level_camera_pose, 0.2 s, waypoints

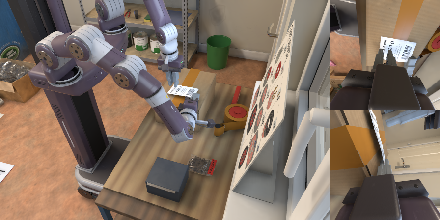R 81 738 843, 29 12 95, 5 -99 11, 0. L -6 709 908, 8 100 -3, 92 -8 -38, 14. Base. Camera 896, -4 69 72, 100 6 0
R520685461529512595505401511000 L499677477508600497592492462014 B500500500

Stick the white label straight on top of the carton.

L499683477
